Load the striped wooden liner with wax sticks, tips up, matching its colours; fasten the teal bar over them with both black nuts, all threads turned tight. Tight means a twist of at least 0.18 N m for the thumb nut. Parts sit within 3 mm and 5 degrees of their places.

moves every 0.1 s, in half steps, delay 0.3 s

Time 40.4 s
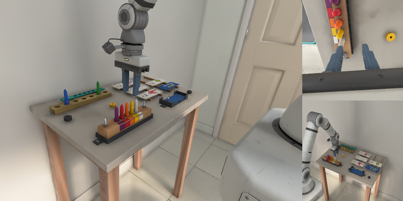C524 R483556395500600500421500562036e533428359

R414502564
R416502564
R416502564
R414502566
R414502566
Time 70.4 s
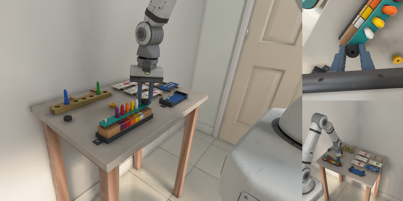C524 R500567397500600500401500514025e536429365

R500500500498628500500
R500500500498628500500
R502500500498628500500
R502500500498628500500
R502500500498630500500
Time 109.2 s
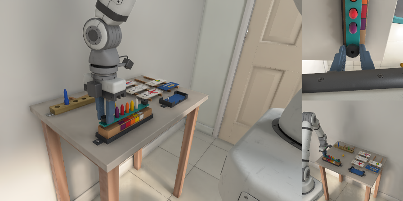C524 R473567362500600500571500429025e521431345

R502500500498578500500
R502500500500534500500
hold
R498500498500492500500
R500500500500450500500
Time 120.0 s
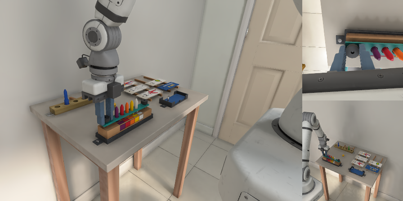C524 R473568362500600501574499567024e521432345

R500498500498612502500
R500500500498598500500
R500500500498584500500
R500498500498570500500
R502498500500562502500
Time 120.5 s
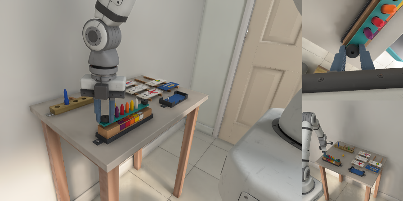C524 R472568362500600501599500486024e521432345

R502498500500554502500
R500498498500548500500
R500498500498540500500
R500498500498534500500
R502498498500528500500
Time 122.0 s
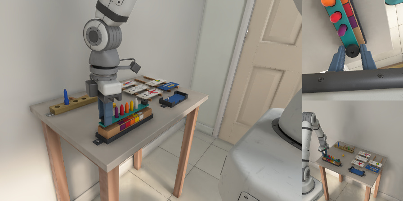C524 R473567362500600500557501418035e521431344

R500472500
R500446500
R500426500
R500416500
R500418500
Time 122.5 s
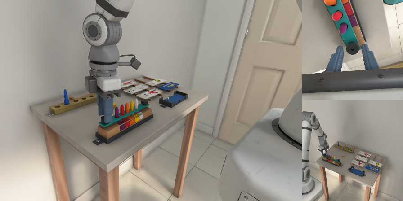C524 R473562362500600500557500418035e524428343

R500436500
R500456500
R502480500
R500494500
hold
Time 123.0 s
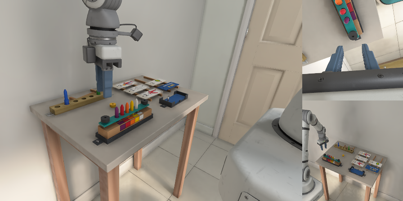C524 R473545362499600500557501418035e535420340

hold
hold
hold
hold
hold
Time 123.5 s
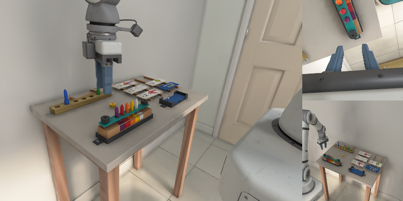C524 R473544362500600500557501418035e535420340

hold
hold
hold
hold
hold
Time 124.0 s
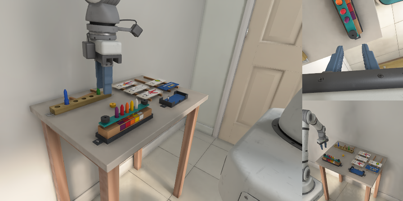C524 R473544362500600500557501418035e535420340

done
